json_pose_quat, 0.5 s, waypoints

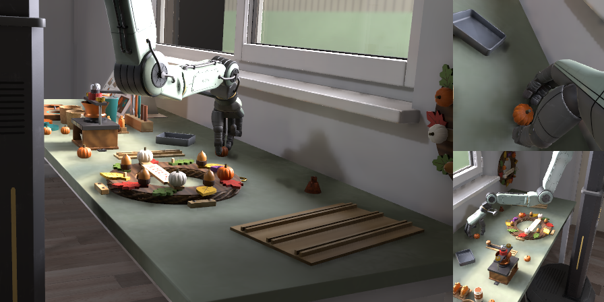R 533 350 30, 0 0 -100, 65 76 0, 55, tips 20 18 149, 31 94 150, 8 92 150, -13 48 79. Base. Camera -261 -1231 380, 45 87 -20, 89 -45 5
{"arm": {"position": [0.533, 0.350, 0.030], "rotation": [0.002, -0.345, -0.939, 0.002], "gripper": 0.055, "thumb": [0.020, 0.018, 0.149], "index": [0.031, 0.094, 0.150], "middle": [0.008, 0.092, 0.150], "ring": [-0.013, 0.048, 0.079]}, "base": [0.000, 0.000, 0.000]}

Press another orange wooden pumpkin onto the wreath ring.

{"arm": {"position": [0.533, 0.350, 0.023], "rotation": [0.002, -0.345, -0.938, 0.001], "gripper": 0.038, "thumb": [0.020, 0.026, 0.149], "index": [0.031, 0.082, 0.150], "middle": [0.008, 0.081, 0.150]}}
